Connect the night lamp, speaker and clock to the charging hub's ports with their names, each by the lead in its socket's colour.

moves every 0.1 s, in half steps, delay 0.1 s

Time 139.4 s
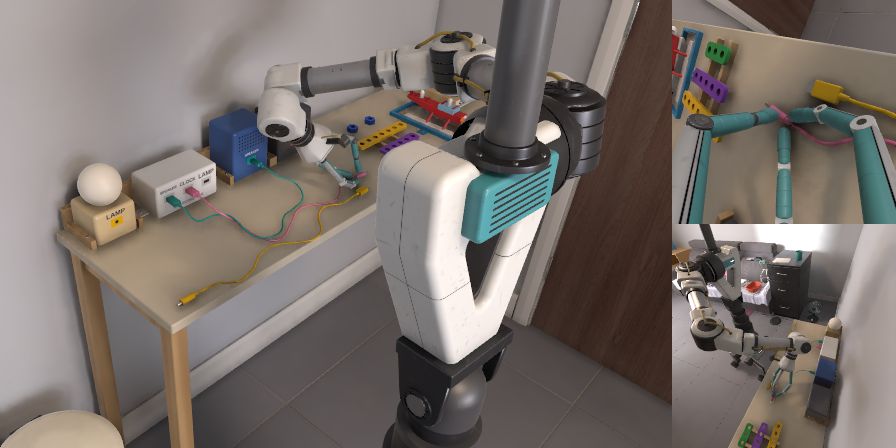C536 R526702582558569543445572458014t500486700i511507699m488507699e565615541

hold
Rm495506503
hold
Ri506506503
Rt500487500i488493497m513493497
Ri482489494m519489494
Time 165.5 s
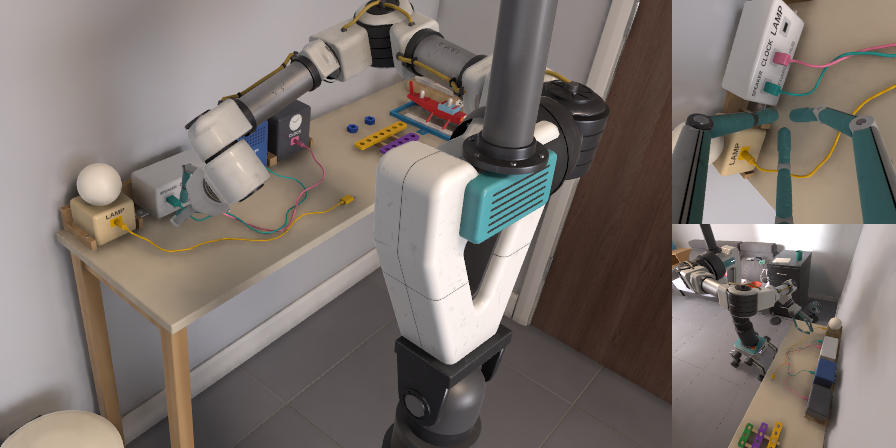C536 R447685516462568563535573442015t500486700i512507699m488507699e529598529

R623494563489548494500
R621494564491548496500
R621496564493548497500
R623498563493550497500e578502531
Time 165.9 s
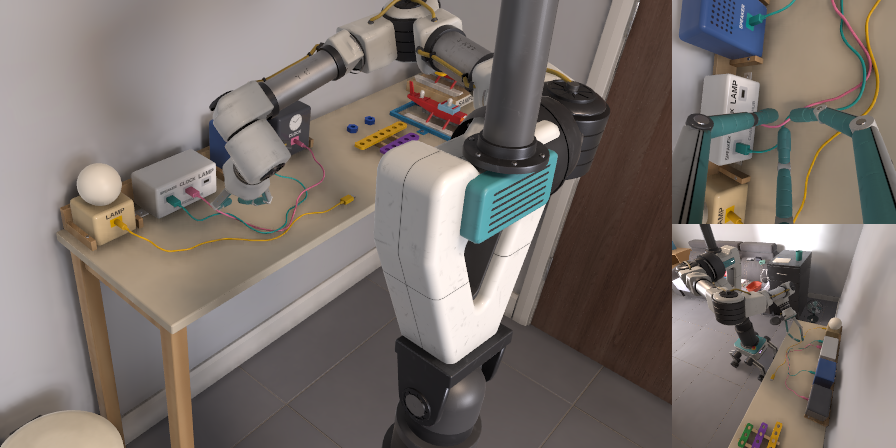C536 R468684527481573566520568430015t500486700i512507699m488507699e541598535

R623502563496550499500
R623506563498548498500
R621512564502548500500
R618516562504548499500
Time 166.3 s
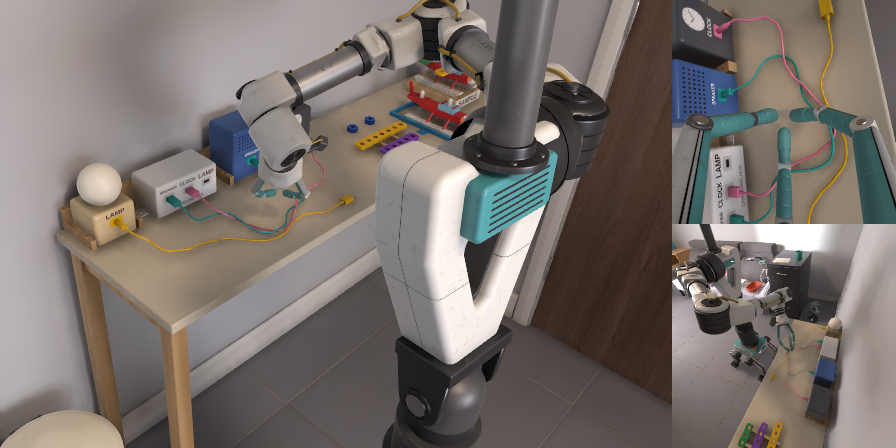C536 R489685538499575566501566425015t500486700i512507699m488507699e554598540

R609518558506548499500
R598520554505548497500e551518508
R583522547507548496500e529512504
R567526542509548496500e504498501
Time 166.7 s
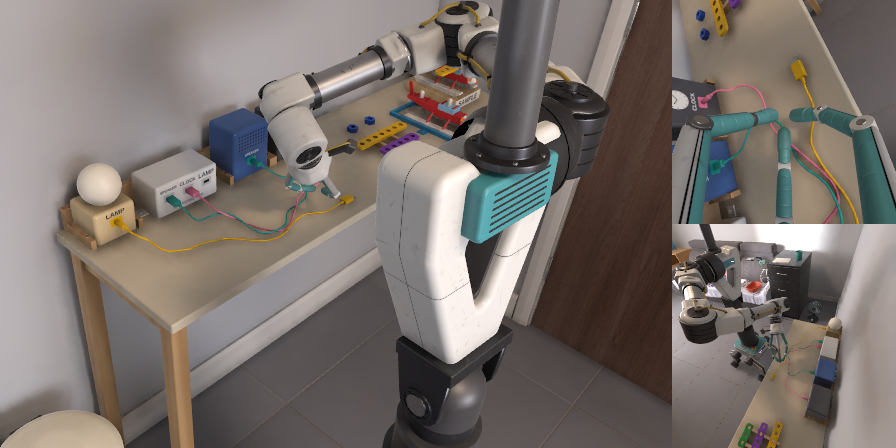C536 R508688548517573566481568429015t500486700i512507699m488507699e565601543

R547530533509542496500e489506498
R530528527507534496500e481510496
R515520515505522497500
hold
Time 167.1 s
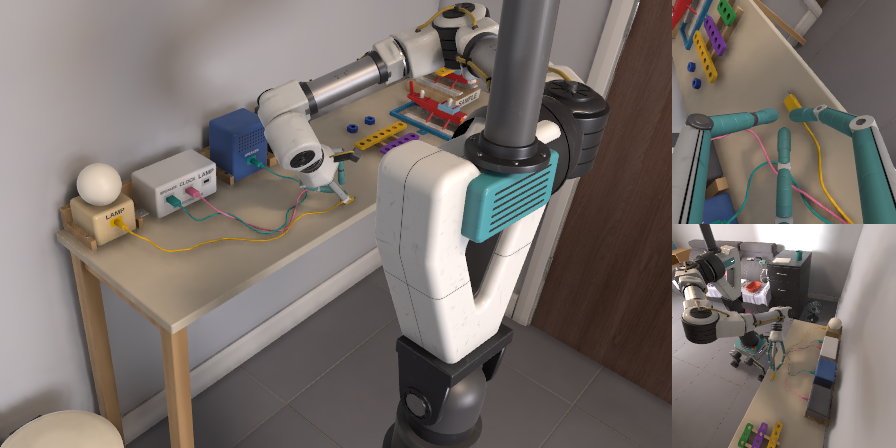C536 R517693553533570563467572438015t500486700i512507699m488507699e564602543

hold
R502498498500502500500
hold
hold
R500506502500506500500
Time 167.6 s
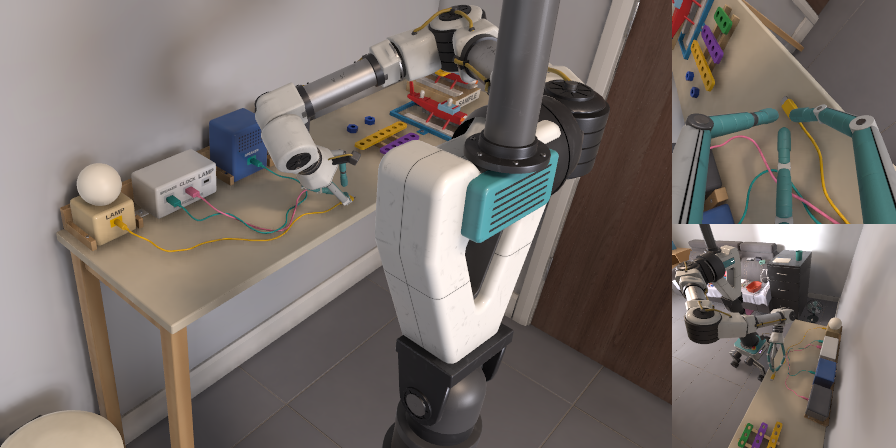C536 R518694554536569562466572440015t500486700i512507699m488507699e563603542

R501514506500512500500
R502522508500520500500
R502524508500524502500
R503524505500524502500
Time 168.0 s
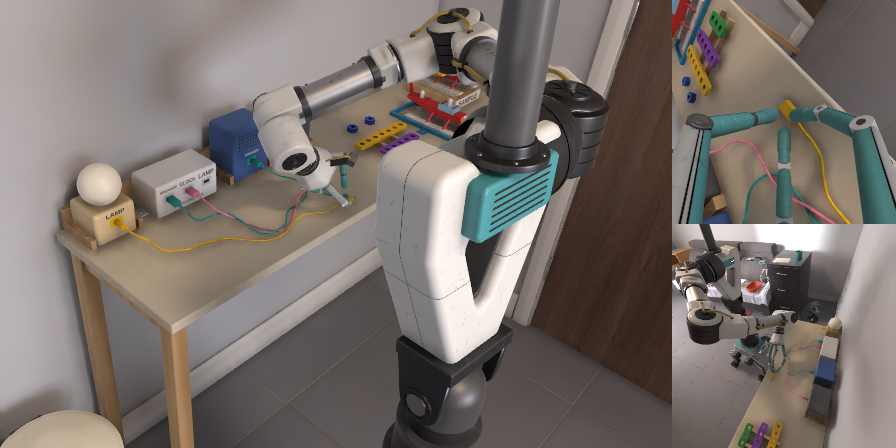C536 R518696555539569560462572442015t500486700i512507699m488507699e562605542

R503524504500520502500
R500524502500514500500
R500522500
hold
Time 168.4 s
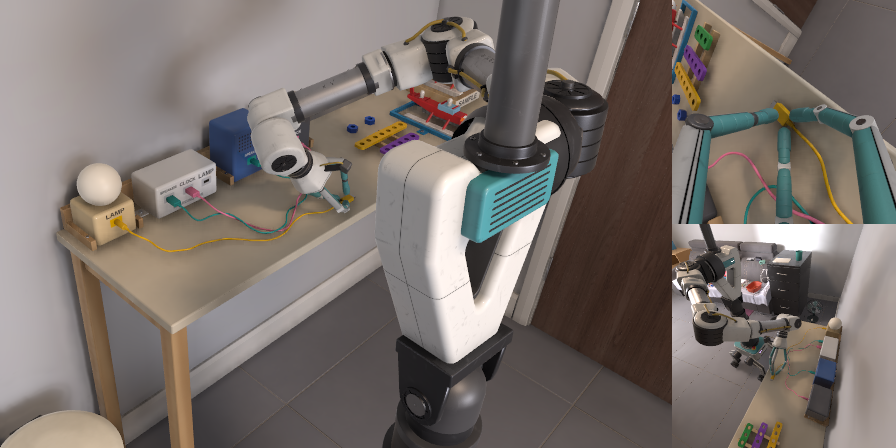C536 R519701556546570555455572447015t500486700i512507699m488507699e560609541

hold
hold
hold
Rt500484500i482492495m519492495
R502502500i481492495m520492495
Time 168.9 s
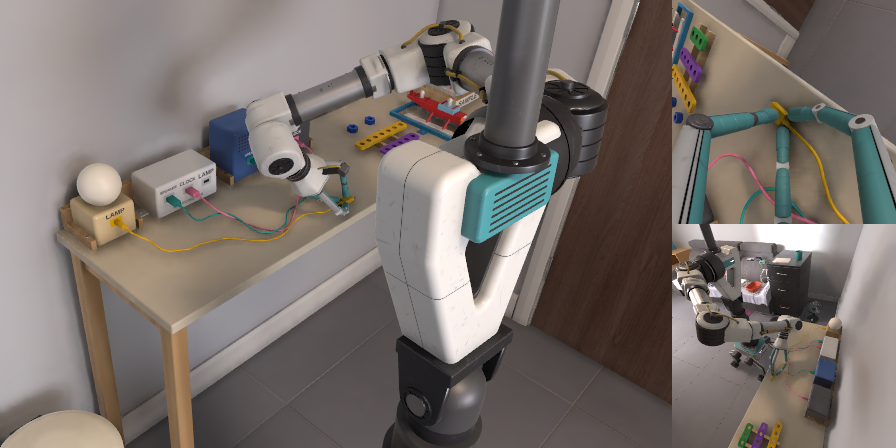C536 R519702556547570554455572447013t500486700i512505699m488505699e559610541

Rt500483500i484493495
Rt500491500i486499496m513498496
Ri487500496m512500496
hold
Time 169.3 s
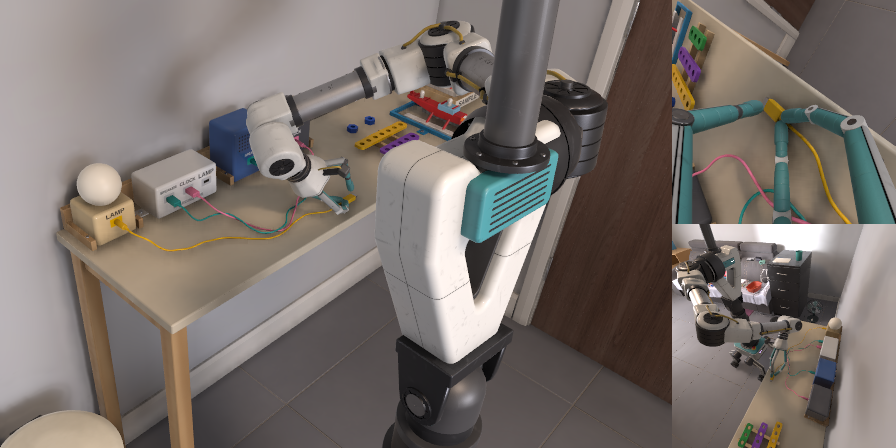C536 R519703556547570554455572447018t500466700i506499698m494500699e560610541

hold
Rm512499496
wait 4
R497496496
hold
hold
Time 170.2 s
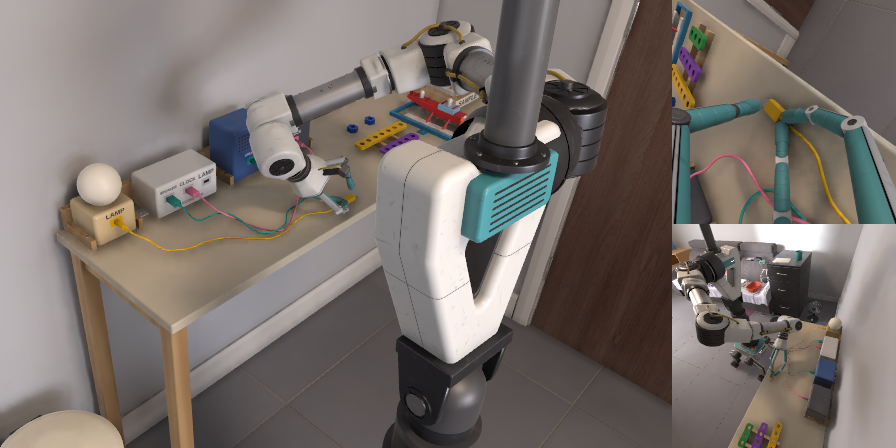C536 R519703556547570554455572447019t500464700i506500699m494500699e560610541

R500496498
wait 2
R500480498
R497462496500498500500
R493446493498490502500
